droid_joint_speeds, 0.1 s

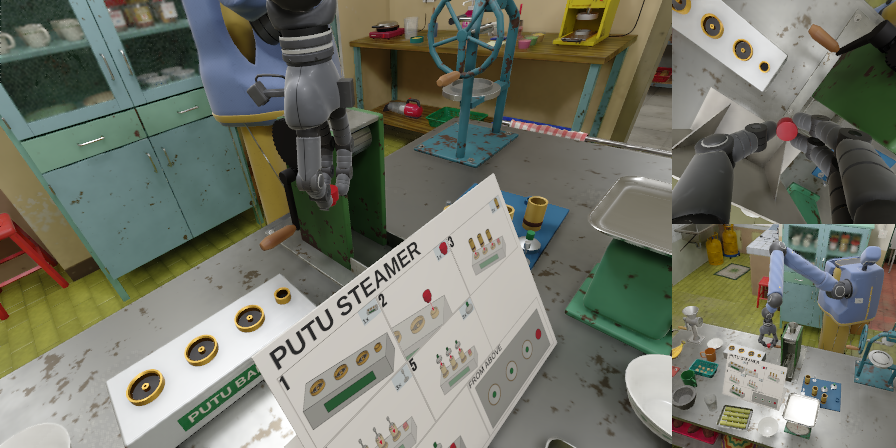R joints 23 130 -47 106 -63 30 4, 340 -871 270, 0 0 -100, 8 100 0, 17, tips 0 -20 176, 15 20 178, -15 19 178. Torso joints 646. Base. Camera 469 -1295 529, -23 77 -59, 97 20 -11

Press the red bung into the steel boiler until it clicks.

[0.26, -0.09, -0.61, -0.08, 0.24, -0.16, 0.00, 0.99, 0.000, 0.000, 0.000, 0.000, 0.000, 0.000, 0.000, 0.000, 0.000, 0.000, 0.000, 0.000, 0.00]
